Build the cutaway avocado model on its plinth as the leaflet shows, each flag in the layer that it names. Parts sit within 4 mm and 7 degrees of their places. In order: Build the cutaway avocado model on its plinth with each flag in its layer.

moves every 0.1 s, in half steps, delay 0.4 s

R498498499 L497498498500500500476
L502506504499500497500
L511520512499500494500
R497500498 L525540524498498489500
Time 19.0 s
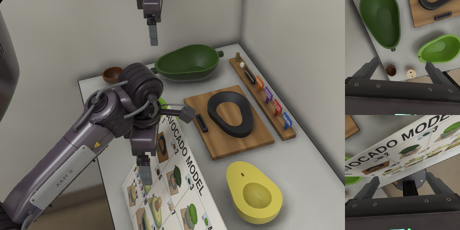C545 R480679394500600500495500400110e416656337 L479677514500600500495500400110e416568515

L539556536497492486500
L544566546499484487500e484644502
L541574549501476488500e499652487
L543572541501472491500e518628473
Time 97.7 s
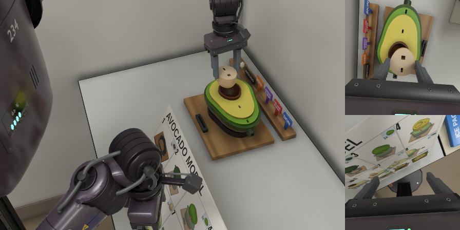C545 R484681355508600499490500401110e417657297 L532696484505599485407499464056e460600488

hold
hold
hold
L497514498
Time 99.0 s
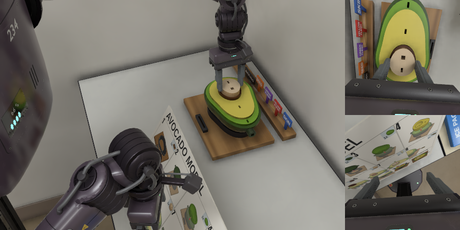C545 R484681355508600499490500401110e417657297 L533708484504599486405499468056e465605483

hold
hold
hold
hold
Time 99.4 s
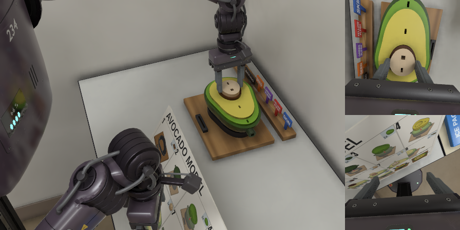C545 R484681355508600499490500401110e417657297 L533709484504599485405499468056e465605483

hold
Re496504511
Re483504525
Re477504535
Re476504539
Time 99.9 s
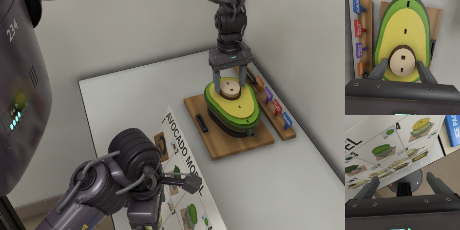C545 R484681355508600499490500400110e417657297 L533709484504599485405499468069e465605483

Re477502542
Re479500543
Re483498544
R490502497e481498531 L498490499
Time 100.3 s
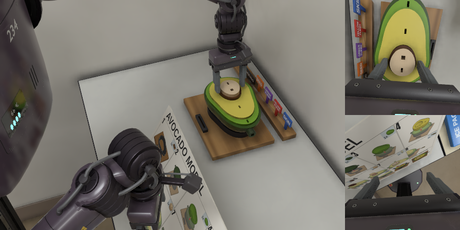C545 R484681355508600499490500400110e412658303 L533709484504599485405499468069e465605483

R475508492e475496503 L498474499
R453516486 L492456493
R431522479 L480438483500498500500
R417528475 L461436467500494500500
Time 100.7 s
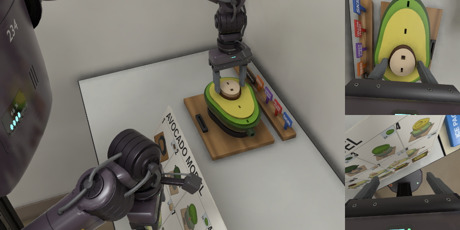C545 R484681355508600499490500401110e407657311 L533708484504599485405499468069e465605483

R412530475 L440450448499490497500
R424526480 L424472436498488499500
R447518484e472478457 L420494431498488499500
R470512491e482488484 L432508438497490498500
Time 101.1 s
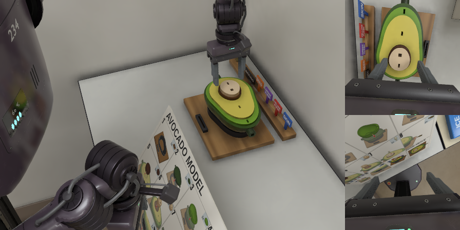C545 R468687350509600499490500401110e395654300 L527696479505599485407500464069e458599489

R489504496 L451512457498492499500
L471508475
L487504487
L496500495498500499500
